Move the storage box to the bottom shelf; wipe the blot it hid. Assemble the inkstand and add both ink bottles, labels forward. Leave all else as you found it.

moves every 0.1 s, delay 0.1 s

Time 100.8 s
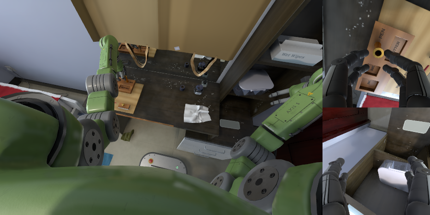C564 R654622319546584530412546508126t518426647i518574647m482574647r482426647e582615255 L436673392500600500507500400030t519523647i518477647m482477647r482523647e448601316

L501498498
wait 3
L501499498
L502499497
L502499497
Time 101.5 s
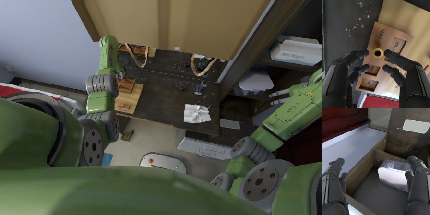C564 R654622319546584530412546508126t518426647i518574647m482574647r482426647e582615255 L436673392500600500507500400030t519523647i518477647m482477647r482523647e449601315

hold
hold
hold
Lt500490500i500510500
hold
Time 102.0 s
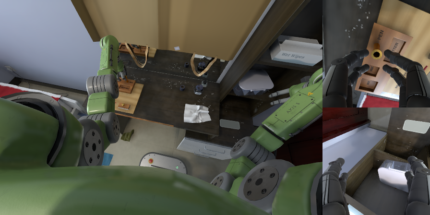C564 R654622319546584530412546508126t518426647i518574647m482574647r482426647e582615255 L437673391500600500507500400027t519521647i518478647m482477647r482523647e449601315

hold
Lt499494499
Lt499492499i500507498
Lt499490497i500510496
Lt499488497i500513495
Lt500487495i500516493
Lt500486494i500518493
Lt501485492
hold
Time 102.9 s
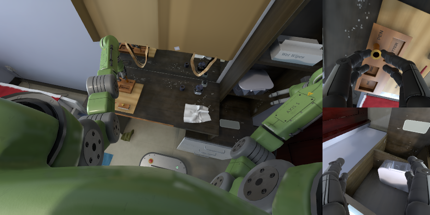C564 R654622319546584530412546508126t518426647i518574647m482574647r482426647e581615256 L437673391500600500507500400014t518514647i518484647m482477647r482523647e449601315

hold
L500499501500510500500
L500499502500518500500e500503504
L500499501500513500500
L500499500500505500500
